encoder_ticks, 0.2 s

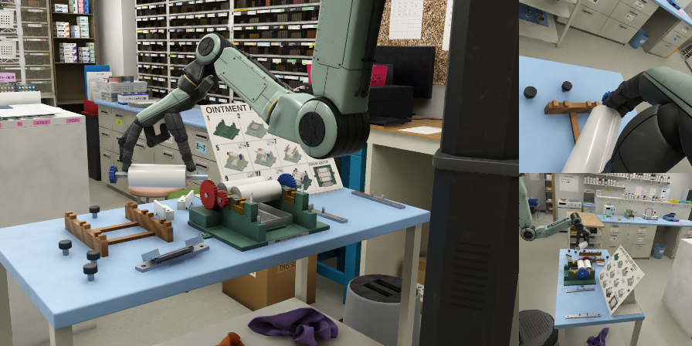R joints 26 1 115 26 -89 -42, 517 -95 177, 0 0 -100, 93 37 0, 115, tips 18 -12 148, 31 122 149, 9 122 150, -14 51 67. Torso joints 834. Base. Camera -135 867 420, 39 -89 -22, -92 -40 2
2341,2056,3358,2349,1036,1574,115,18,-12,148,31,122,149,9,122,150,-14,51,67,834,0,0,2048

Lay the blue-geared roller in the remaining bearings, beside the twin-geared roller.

2342,1997,3449,2235,1080,1773,100,19,32,152,29,98,152,8,103,151,-14,51,67,835,0,0,2048
